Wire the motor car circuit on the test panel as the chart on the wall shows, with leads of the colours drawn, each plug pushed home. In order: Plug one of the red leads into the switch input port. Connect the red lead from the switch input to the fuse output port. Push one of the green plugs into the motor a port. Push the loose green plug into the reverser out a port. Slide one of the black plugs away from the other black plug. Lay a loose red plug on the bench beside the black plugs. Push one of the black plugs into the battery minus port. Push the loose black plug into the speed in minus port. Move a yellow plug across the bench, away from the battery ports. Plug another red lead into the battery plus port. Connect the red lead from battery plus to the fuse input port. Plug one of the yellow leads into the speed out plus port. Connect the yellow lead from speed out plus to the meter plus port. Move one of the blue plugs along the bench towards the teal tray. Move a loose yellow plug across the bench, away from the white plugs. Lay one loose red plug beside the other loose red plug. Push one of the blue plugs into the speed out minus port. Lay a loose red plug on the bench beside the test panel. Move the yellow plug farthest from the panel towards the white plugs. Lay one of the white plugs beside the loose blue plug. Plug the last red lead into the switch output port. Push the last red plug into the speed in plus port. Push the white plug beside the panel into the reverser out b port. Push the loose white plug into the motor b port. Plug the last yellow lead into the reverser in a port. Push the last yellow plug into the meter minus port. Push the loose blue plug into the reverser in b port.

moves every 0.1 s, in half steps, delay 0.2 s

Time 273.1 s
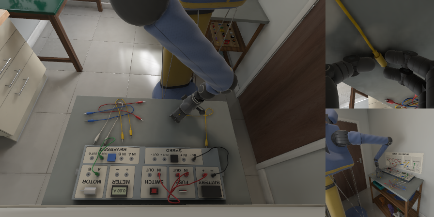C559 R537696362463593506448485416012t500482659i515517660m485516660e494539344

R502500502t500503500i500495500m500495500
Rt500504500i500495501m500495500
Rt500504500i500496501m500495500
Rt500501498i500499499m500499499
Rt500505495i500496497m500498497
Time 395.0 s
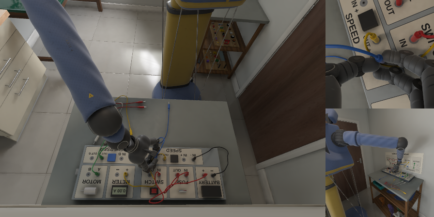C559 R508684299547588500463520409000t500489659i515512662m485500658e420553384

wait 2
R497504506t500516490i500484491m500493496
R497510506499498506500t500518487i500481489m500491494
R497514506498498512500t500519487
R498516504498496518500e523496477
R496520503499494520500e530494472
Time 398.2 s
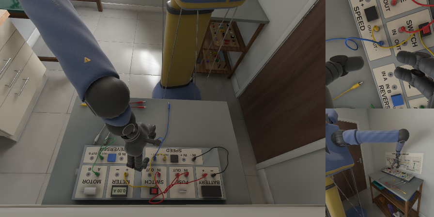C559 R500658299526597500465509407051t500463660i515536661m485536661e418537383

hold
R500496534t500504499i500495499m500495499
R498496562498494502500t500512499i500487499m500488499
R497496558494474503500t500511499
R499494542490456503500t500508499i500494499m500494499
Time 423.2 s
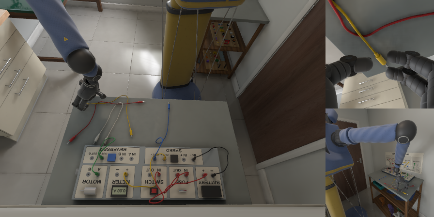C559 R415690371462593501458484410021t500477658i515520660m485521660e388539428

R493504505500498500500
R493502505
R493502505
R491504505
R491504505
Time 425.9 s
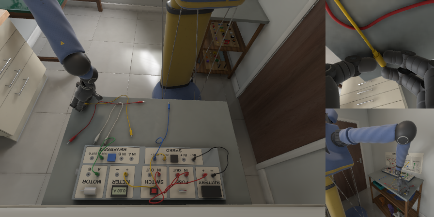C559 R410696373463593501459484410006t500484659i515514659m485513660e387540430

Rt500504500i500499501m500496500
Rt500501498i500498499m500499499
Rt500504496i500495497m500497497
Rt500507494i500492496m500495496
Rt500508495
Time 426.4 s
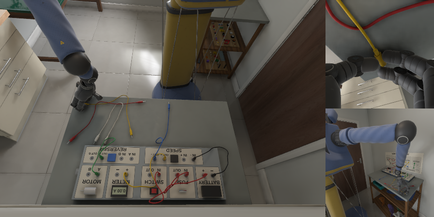C559 R410696373463593501459484410000t500487659i515513660m485508660e387540430

Ri500491496
R502496502t500508496m500498500
R504490502i500490496m500498500
R504482502t500506497i500491497m500499501
R506472503t500503498i500493497m500502501
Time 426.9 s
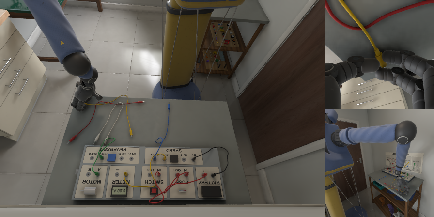C559 R410696373463593501459485410000t500488658i515513660m485503657e387540430

R508464503i500494497
R508458503
R508460501t500504497i500493497m500500501
R504476502t500505497m500499500
Ri500492496
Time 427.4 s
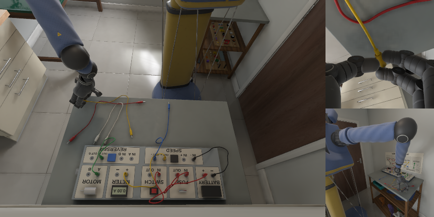C559 R411687373463593501459484410000t500488658i515512660m485504658e385538434

Rm500499499
Rt500506496m500498499
R504494497500498502500i500492496
R513490479500492500500
R519488462500480500500
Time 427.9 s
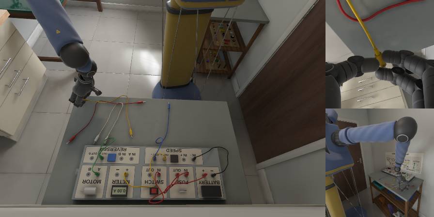C559 R411686373462593501459485410000t500488659i515512660m485503657e385538435

R522488458500464500500t500505498i500493497m500501501
R521490460500452500500t500504498
R523492465500444500500
R526494467500440500500t500506497i500492496m500499500
R528496469500438500500t500507496i500491495m500498499
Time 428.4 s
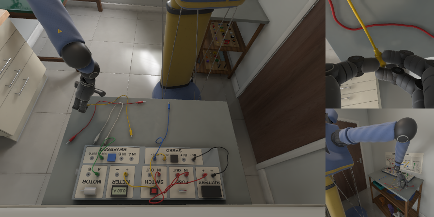C559 R416684362464593490489485402000t500488659i515512661m485503658e386538433

R530498472498440498500t500508495i500490494
R534500472498438498500i500489494m500497498
R534502474498438498500t500509494
R537504477498442498500
R537508481498446498500i500488494
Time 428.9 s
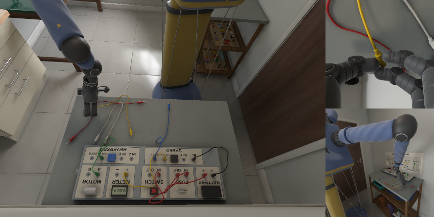C559 R425684353475593472545486412000t500488659i515512661m485502657e384537439

R536516485498454498500m500498499
R532524490498468498500
R521532495498484498500e509508475
R510534499
R502518500
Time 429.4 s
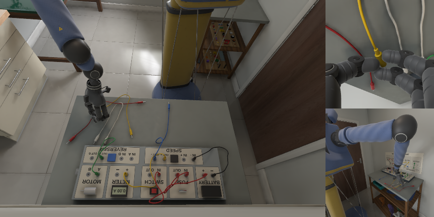C559 R434690348488593465576486436000t500488659i515512661m485502657e383538440

R499502504500500500500t500509495i500488493
Rt500506497i500490495m500500501
Rt500504498i500492496m500502501
R502498502
R502498502
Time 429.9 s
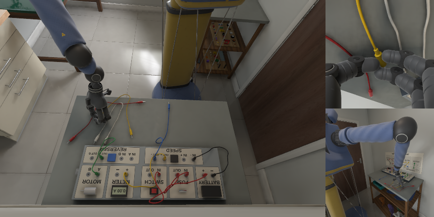C559 R434693348489593464576485437000t500488659i515512661m485502658e384538437

R502498502t500506497i500491495m500499500
R502498502t500507496i500490494m500498499
hold
hold
Rt500506497
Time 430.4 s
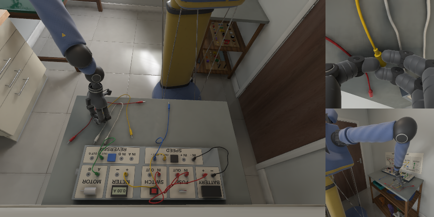C559 R434694348489593464576485437000t500488659i515512661m485503658e384538437

R502500502t500504497i500492495m500501500
R502502502
R502504502
R502506502
R502506502t500506497i500491495m500499500
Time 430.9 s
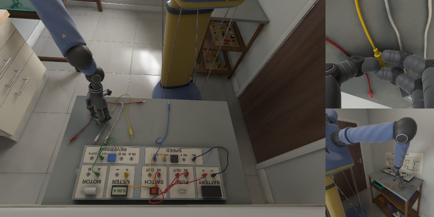C559 R434695348489593464576485437000t500488659i515512661m485503658e385539436

R502496502t500507497i500491495
Rt500507496i500490495m500498499
Rt500507496
hold
Rm500499500
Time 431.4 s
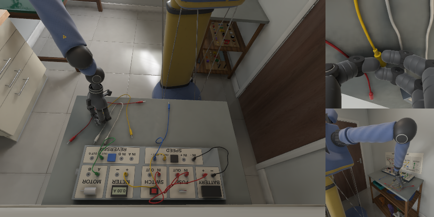C559 R434695348489593464576485437000t500489659i515512660m485503657e385539436

hold
Ri500491495
Rt500503499i500496498
Rt500499500i500501500m500501500
Rt500498500i500502500m500502500
R502496500t500497500i500503500m500504500
Rt500496500i500504500m500505500
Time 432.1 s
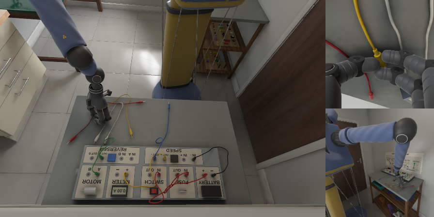C559 R434695348489593464576485437000t500488659i515512661m485502657e385539436

R502496502t500491499i500509499m500513501
Rt500491500m500515502
Rt500494500i500505500
hold
Rm500503501
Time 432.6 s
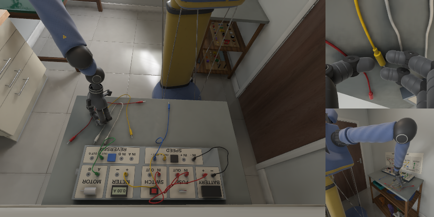C559 R434695348489593464576485437012t500481659i515519660m485512658e385539436

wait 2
Rt500500499
R502494502
R502490502
R502486502
R502476502
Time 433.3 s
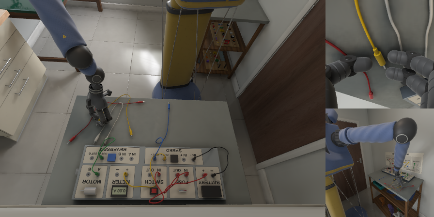C559 R434695348489593464576485437022t500477658i515522660m485521660e385539436

R502466502
R500450502
R500436502
R504426502
R502422502
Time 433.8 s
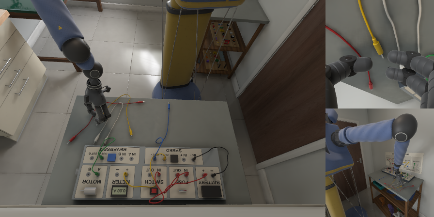C559 R434686348489593464576485437022t500477658i515522660m485521660e383537440

R502444502
R502476500
hold
R502498500
hold
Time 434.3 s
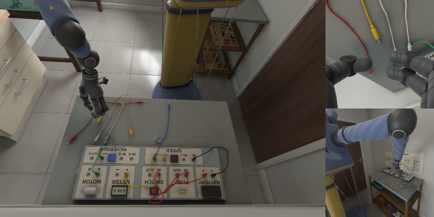C559 R434673348489593464576485437022t500477658i515522660m485521660e381534448

hold
hold
R501494504
hold
hold
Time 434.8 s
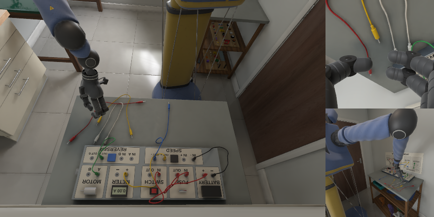C559 R434673348489593464576485437022t500477658i515522660m485521660e381534448

R509466507500498500500t500501500i500499500m500499500
R522438515502494502500t500502500
R544432532509484507500t500500501m500499500
R565440543517472510500t500500501
R580460549521462513500
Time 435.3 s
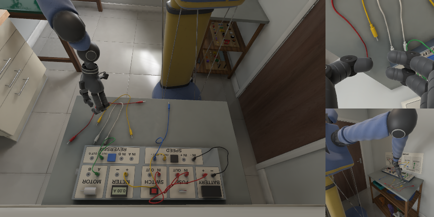C559 R437664350489593465579487440020t500478658i515521660m485521660e380533451

R588482554525456513500
R590494556526454514500
R587500558527454512500e527506413
R587510558525452509500
R586520555525452507500
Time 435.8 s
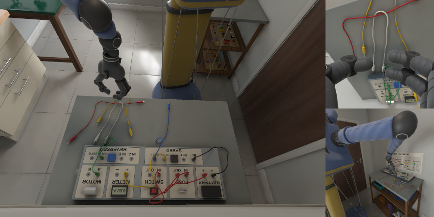C559 R457657363489597477595504470021t500478659i515521660m485520660e383534439

R574548550525456507500
R556572537524460505500
R537582525516472502500e534528440
R520580515508484499500
R509568509
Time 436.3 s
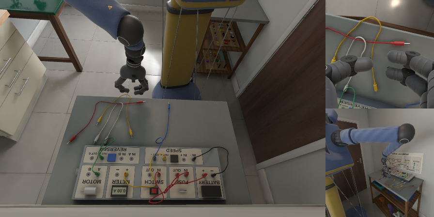C559 R477671377488599495598513516021t500478659i515521660m485520660e394539414

R503552506
R502526502500500500500
R502506502
hold
hold
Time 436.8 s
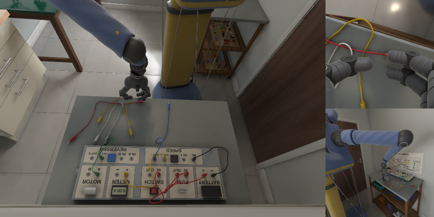C559 R479685378488599498597513521021t500478659i515521660m485520660e400545407

R502510502
R502526500
R502532500
R502528500
R502514502
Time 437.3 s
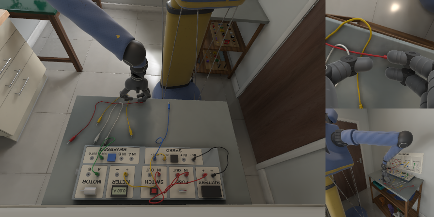C559 R479688378488599498597512521021t500478659i515521660m485520660e400547406

hold
hold
R502498502
R502502502
R502506502e498498500
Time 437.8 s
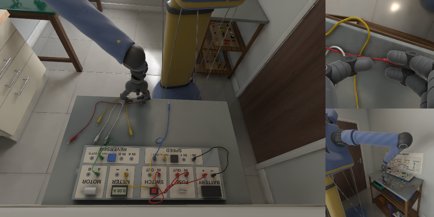C559 R479693378488599497597512521021t500478659i515521660m485520660e401549405

R502508500e500500498
R502508500e500504500
R502508502e500502500
R501506504
R502506502
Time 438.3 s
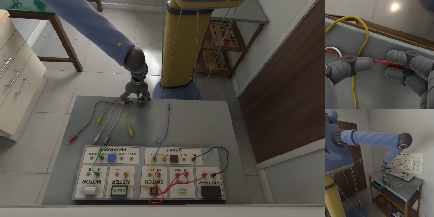C559 R479695378488599497597512521021t500478659i515521660m485520660e402549404

R502508502
R502496502t500500499
Rt500501499m500501501
Rm500501501
hold
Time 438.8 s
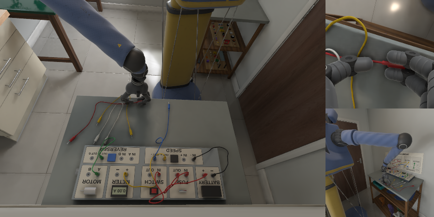C559 R479696378488599497597512521020t500477659i515520660m485520660e402549404

hold
hold
hold
Rm500501500
hold
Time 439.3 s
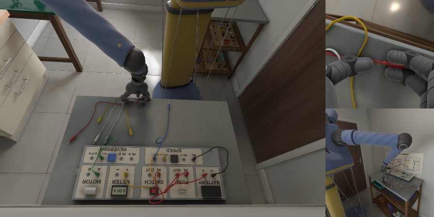C559 R479696378488599497597512521020t500478658i515521660m485520660e402549404

hold
R501498496500510500500t500500501
R499496490500524500500
R498496486500532500500
R500498484498536500500
R500498486500534500500
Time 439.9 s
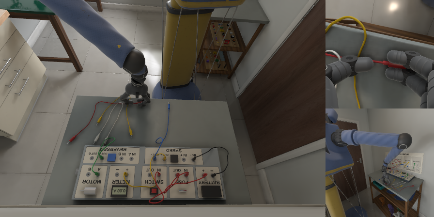C559 R479696376488599499599512509020t500478659i515521660m485521660e403550404

R500498486500534500500t500500499
R500498486500534500500
R500498488500530500500m500499500e505496493
R498496488500530500500
R498496486500532502500
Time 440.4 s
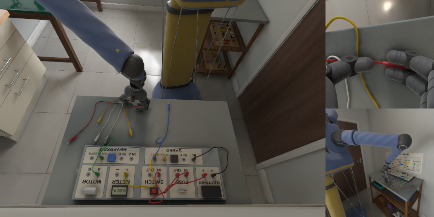C559 R478696372489599503597512477020t500478658i515521660m485521660e404550402

R498498488500530502500
R498498488500530500500
R498496486498530500500
R498496488498530500500m500501500
R499494492500520500500
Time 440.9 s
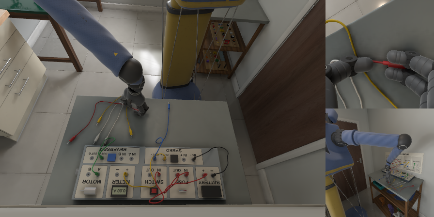C559 R477696368490599506585512449020t500478658i515521660m485520660e405550401

R500490498500508500500
R502480500
R502468502
R504454502
R504440502e491476509
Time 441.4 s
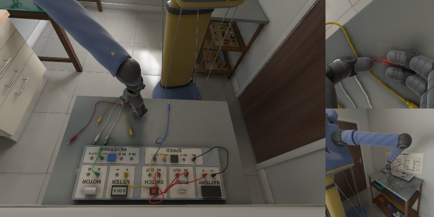C559 R477693366491599507579511439020t500478658i515521660m485521660e404550402

R502428502e486466512
R502422502
R502444502
R502476502
hold
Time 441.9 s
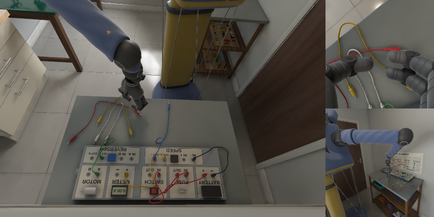C559 R477676366491599506579511439020t500478658i515521660m485521660e400542405

hold
hold
hold
R496470499t500505501i500495500m500495500
R489442493500504502500
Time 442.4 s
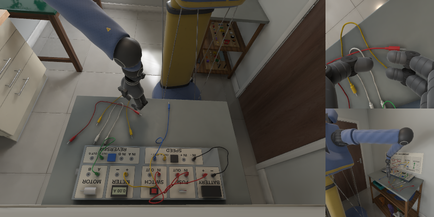C559 R477675366491599507579512439020t500478658i515521660m485521660e400542405

R478428481493514507500t500504500i500495500m500495500
R466432469488526513500t500504500i500495500m500495500
R453450458486534516500i500495500m500495500
R440468446481538520500t500503500i500495500m500495500e498486500
R437484443477540519500t500504500i500495500m500495500e503476492
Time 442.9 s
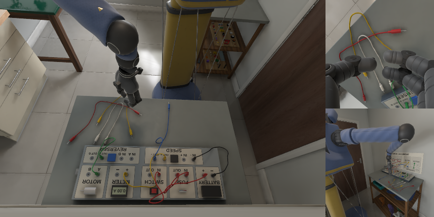C559 R470660360486599502569512428007t500484659i515514660m485514660e397537409

R439494444476540517500t500504500i500495500m500495500e508466485
R438504446474540517500t500504500m500496500e512482485
R438516448472540517500t500500499i500499499m500499499e507502489
R445538455470538514500t500502499i500498499m500498499e514514484
R455556460470536514500
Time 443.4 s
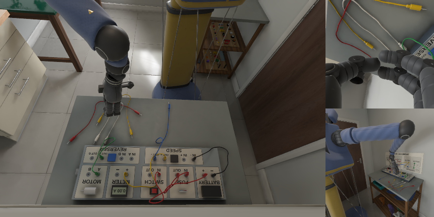C559 R453659344470595490535502406000t500490659i515507660m485507660e398531407

R467574474470534512500
R483584488473528509500
R493582495481518506500i500499500
R494574497490508503500
R498560500494502501500
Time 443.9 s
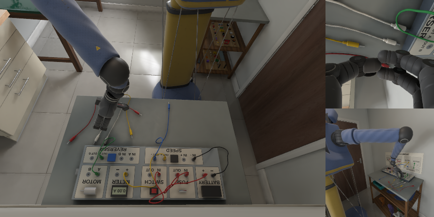C559 R443678335456587480505480402000t500491658i515506659m485506659e404538400

R500548502
R502526502
hold
hold
hold
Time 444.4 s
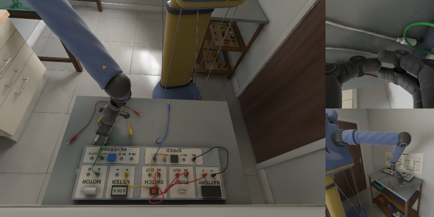C559 R442691334454586478503477403000t500491658i515506660m485506659e408546396

hold
R502502502
R502506502
R502508502
R502508502
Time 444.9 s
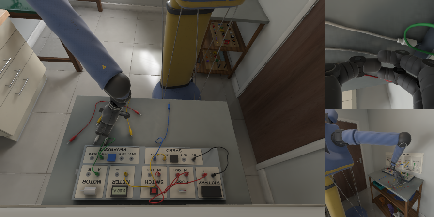C559 R442691335455586478503477403000t500491658i515506660m485506659e408546396

R502508502
R501508504
R501508504
R502506502
R502496502
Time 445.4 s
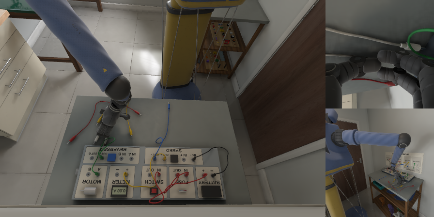C559 R442695335455586478503477403000t500491658i515506660m485506659e408548395

hold
hold
hold
hold
hold
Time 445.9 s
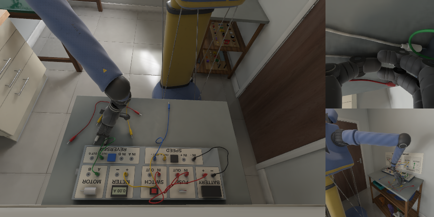C559 R442695335455586478503477403000t500491658i515506659m485506659e408548396

R525496507
R547496514
R554496519502500502500
R552496521
R549496526e523512477
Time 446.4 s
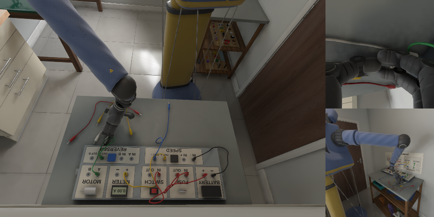C559 R448695336455587478503477403000t500491658i515506660m485506659e410549393

R544498534m500499500e521508479
R542498538e516508482
R542498538e518510482
R542496538
R540496531
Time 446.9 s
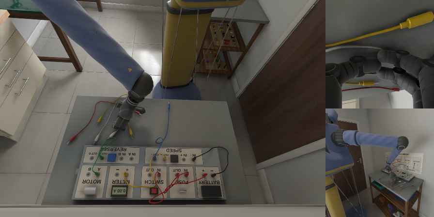C559 R460695345455586478503477403000t500491658i515506660m485506659e417552387

R518492514
R498484500
R489466493
R491448493
R496432498
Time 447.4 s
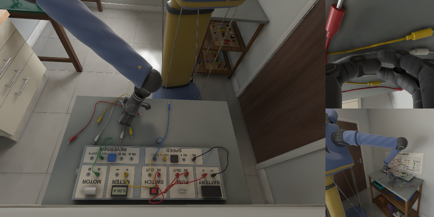C559 R465693349454586478503478403000t500491658i515506660m485506659e420553384

R502424500e483462510
R502428502e492454501
R502442500e497450494
R502466500e499470496
hold
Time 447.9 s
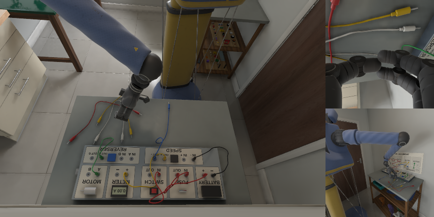C559 R464675348455587478504477403000t500491658i515506660m485506659e415543387

R501498504
hold
hold
R506504489502492498500
R509514477504482497500t500498500i500503500m500503500
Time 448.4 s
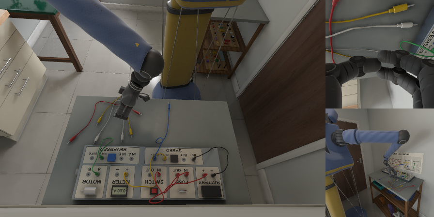C559 R464672348454586479503478403000t500491658i515506660m485506659e416539386

R509518475507470495500t500492501i500510501m500510501
R507516477509458493500t500488500i500514500m500514500
R505512478509450491500t500490500m500511500e452494558
R507512479509446491500e450490560
R507514479507444493500e449496564
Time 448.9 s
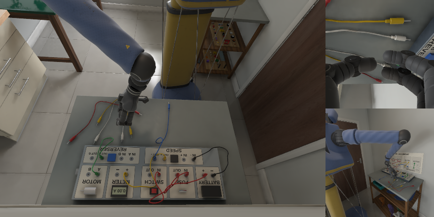C559 R466677341464589474528484405012t500481659i515516660m485516660e412540390

R507514477505446493500e452496562
R507516479503446492500e458502561
R505514480499450494500e465500554
R502516484499454494500
R504518486497462496500
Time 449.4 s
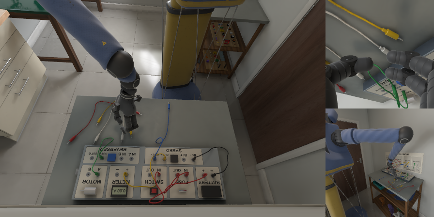C559 R468682334483593466570487430020t500478658i515520660m485520660e402539403

R503526492497474496500
R502530496498486498500
R502518500
R502504502
hold
